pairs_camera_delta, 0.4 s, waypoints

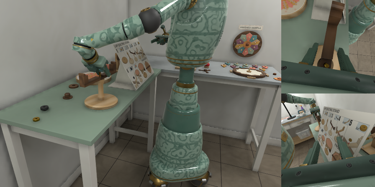R 109 -385 1448, -63 43 -64, -77 -26 58, 44. L -187 -102 980, 25 46 85, 91 19 -37, 50. Base. Camera 434, 2 -92 -38

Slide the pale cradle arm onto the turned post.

R: position x=+0 y=+0 z=+0 | L: position x=-3 y=-34 z=-24 | base forward=+0 left=+0 turn_left=+0.0
